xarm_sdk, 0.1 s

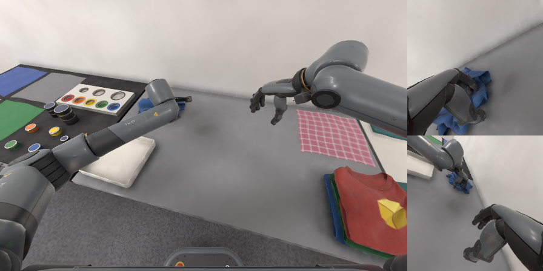R 509 -193 944, 0 0 -100, 81 58 0, 57, tips 16 10 123, 27 84 125, 6 84 125, -16 84 121. L 672 142 803, 6 2 -100, -98 -18 -6, 46, tips 17 -15 124, 26 -78 125, 6 -78 124, -15 -77 120. Base. Head 0 50. Camera 125 0 1294, 64 0 -76, 0 -100 0
right.set_servo_cartesian([508.9, -192.5, 944.3, -179.8, -0.3, 125.6])
right.set_gripper_position(504)
right.move_thumb(16.5, 10.2, 123.5)
right.move_index(26.9, 83.6, 124.8)
right.move_middle(5.6, 83.6, 124.9)
right.move_ring(-15.9, 83.8, 120.7)
left.set_servo_cartesian([672.0, 141.8, 803.1, -176.6, 0.6, -79.7])
left.set_gripper_position(409)
left.move_thumb(16.8, -15.3, 123.5)
left.move_index(26.4, -78.2, 124.9)
left.move_middle(5.6, -77.8, 124.0)
left.move_ring(-15.3, -77.4, 120.4)
base.move(0.0, 0.0, 0.0)
head.move(0.0, 50.0)

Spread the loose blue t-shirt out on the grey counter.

right.set_servo_cartesian([510.3, -192.6, 943.1, -179.7, -0.3, 125.6])
right.move_thumb(16.4, 10.0, 123.5)
right.move_index(27.0, 83.4, 124.8)
right.move_middle(5.6, 83.4, 124.8)
right.move_ring(-16.0, 83.6, 120.7)
left.set_servo_cartesian([671.5, 141.9, 797.5, -177.5, 0.4, -79.7])
left.move_thumb(16.9, -15.5, 123.6)
left.move_index(26.5, -77.7, 124.7)
left.move_middle(5.6, -78.3, 124.6)
left.move_ring(-15.3, -76.9, 121.5)
